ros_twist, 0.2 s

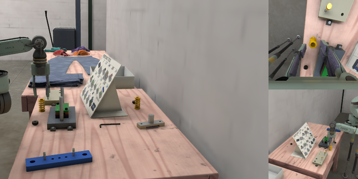R 498 266 96, 0 0 -100, 97 -23 0, 44. Base. Camera 48 -1152 497, 56 79 -25, 82 -57 4

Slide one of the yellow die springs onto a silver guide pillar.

twist: {linear: {x: -0.002, y: 0.000, z: -0.018}, angular: {x: -0.02, y: 0.01, z: 0.00}}
gripper: {position: 0.044}
cmd_vel: {linear: {x: 0.000, y: 0.000}, angular: {z: 0.00}}
